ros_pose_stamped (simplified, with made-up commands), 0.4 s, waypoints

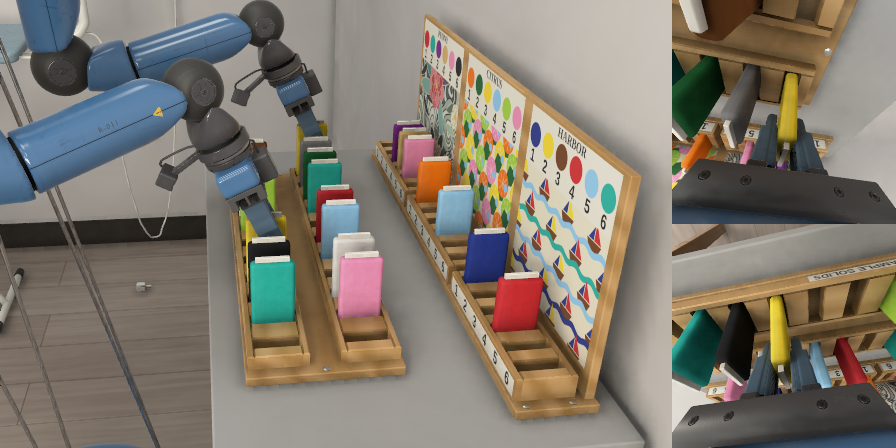R 395 -116 934, 42 0 -91, 0 100 0, 20. L 505 247 935, 42 0 -91, 1 100 0, 20. Base. Camera 314 -1052 1412, 16 88 -44, 99 -16 3
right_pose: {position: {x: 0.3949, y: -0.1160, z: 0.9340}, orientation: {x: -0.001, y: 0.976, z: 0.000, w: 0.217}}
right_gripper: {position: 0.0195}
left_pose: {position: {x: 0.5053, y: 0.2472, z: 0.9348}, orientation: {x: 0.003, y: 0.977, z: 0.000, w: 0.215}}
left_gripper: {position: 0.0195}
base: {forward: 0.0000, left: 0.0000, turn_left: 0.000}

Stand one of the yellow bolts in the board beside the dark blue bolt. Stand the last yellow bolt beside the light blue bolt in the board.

right_pose: {position: {x: 0.4448, y: -0.1171, z: 1.0092}, orientation: {x: -0.001, y: 0.976, z: 0.000, w: 0.217}}
right_gripper: {position: 0.0000}
left_pose: {position: {x: 0.5390, y: 0.2369, z: 1.0256}, orientation: {x: 0.003, y: 0.977, z: 0.000, w: 0.214}}
left_gripper: {position: 0.0000}
base: {forward: 0.0001, left: 0.0001, turn_left: 0.000}
